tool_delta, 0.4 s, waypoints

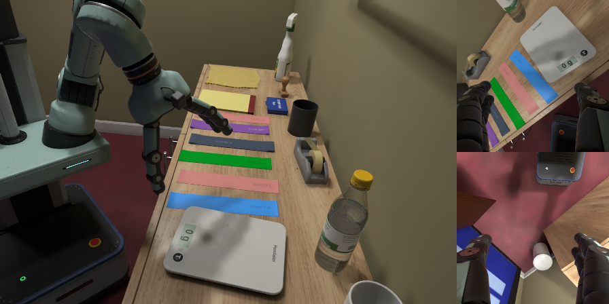R -439 304 285, 0 100 0, 74 0 67, 152, tips 0 -92 177, 15 90 178, -15 90 178. L -46 371 534, 43 90 6, -62 34 -70, 152, tips 0 92 177, 15 -91 178, -15 -91 178. Camera 523, 4 56 83, 100 -8 0

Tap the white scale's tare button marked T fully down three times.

R500500500 L513526536507507499500
